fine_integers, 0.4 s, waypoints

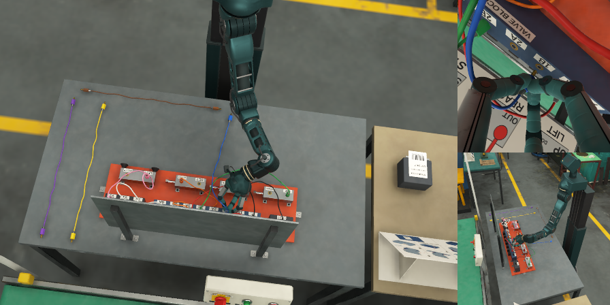R 593 54 112, 64 -21 -74, 4 97 -24, 0, tips 0 -12 150, -1 0 145, -11 6 151. Base. Camera 1131 0 1927, -39 1 -92, -11 99 6
59330,5398,11170,-557,24273,-3087,24,0,-1225,14996,-58,-33,14510,-1069,617,15130,0,0,0

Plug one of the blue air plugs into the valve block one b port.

59421,5389,10510,-774,24209,-2654,10,0,86,14286,-869,-540,13892,937,-586,13722,16,0,-3
